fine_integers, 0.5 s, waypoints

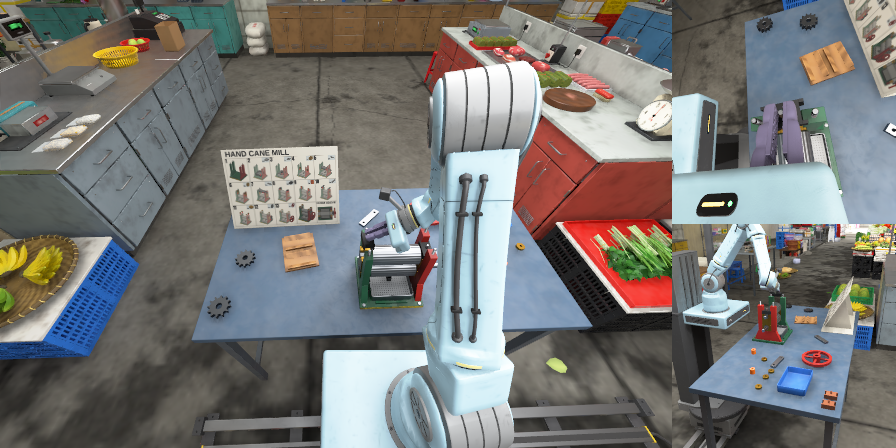R 431 94 261, -3 85 -53, 100 3 0, 7. Base. Head 0 49. Camera 18 185 779, 65 0 -76, 0 -100 0
43135,9383,26096,-15771,-16345,-8735,711,0,0,0,-20,8602

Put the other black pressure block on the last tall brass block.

43072,9262,24010,-16155,-15913,-9100,31,-7,-4,-2,-25,8603
